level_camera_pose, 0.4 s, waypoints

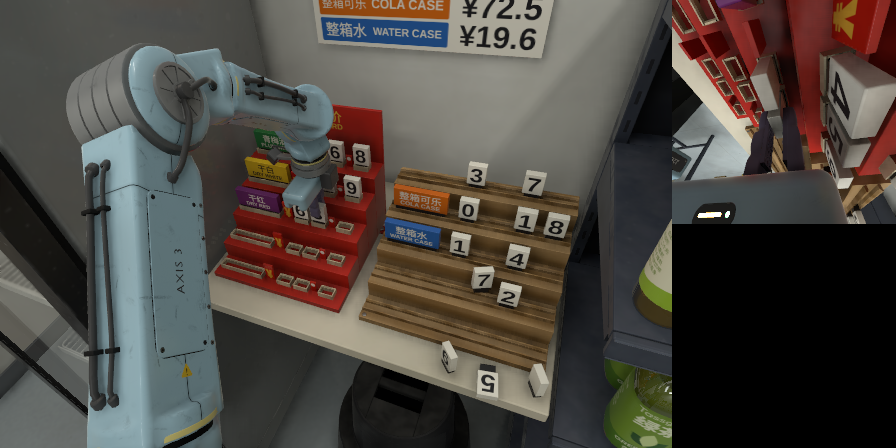R -92 548 634, 1 100 0, 41 -1 91, 11. Base. Camera 678, -7 69 72, 99 11 0
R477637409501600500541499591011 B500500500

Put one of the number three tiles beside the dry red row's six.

R477637409501600500541499591007
